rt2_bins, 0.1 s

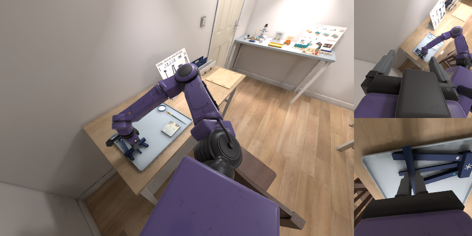R 459 -230 46, 0 0 -100, 99 -15 0, 15. L 399 41 789, 44 -61 -65, -89 -39 -23, 94. Base. Head -60 48. Camera 89 -68 650, 33 -57 -75, -86 -50 0

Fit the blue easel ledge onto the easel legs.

0 128 128 126 128 128 128 255 128 128 128 128 128 128 0 128 128 128 128 128
